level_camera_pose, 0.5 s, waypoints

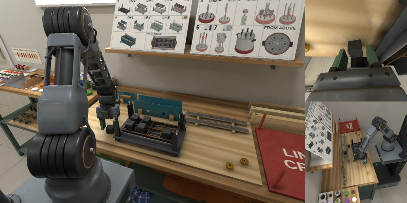R -219 511 621, -2 97 -26, 100 0 -7, 50. Base. Camera 560, -1 52 85, 100 3 0
R445628405498597474600500493050 B500500500

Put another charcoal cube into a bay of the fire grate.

R445629405498597474600500493027
